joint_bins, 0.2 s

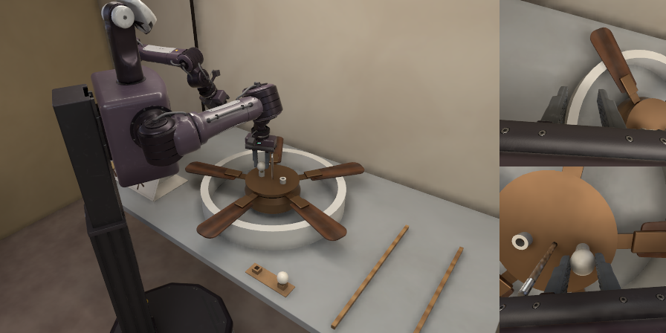R joints 96 -5 -111 73 -71 12 121, 476 74 156, 0 0 -100, -74 67 0, 34. L joints 139 80 -134 138 -75 -22 -5, 436 319 284, 53 13 -84, 48 -86 17, 41. Torso joints 737. Base. Camera -54 -1084 944, 33 78 -53, 91 -41 -4

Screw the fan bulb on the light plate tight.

123 130 134 126 123 122 207 69 127 128 127 128 129 127 128 94 129 128 128 128
